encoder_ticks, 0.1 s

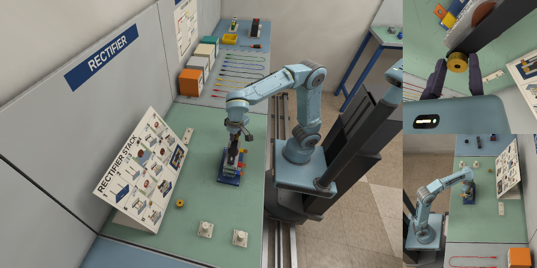R joints -21 14 16 89 -32 93 43, 439 257 1031, 0 0 -100, 54 84 0, 38. Torso joints 359. Base. Camera 412 861 1684, 19 -66 -73, -97 -24 -3
1806,2210,2235,3057,1686,3106,2534,38,359,0,0,2048

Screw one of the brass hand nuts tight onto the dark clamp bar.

1831,2204,2278,3068,1677,3103,2254,37,359,0,0,2048
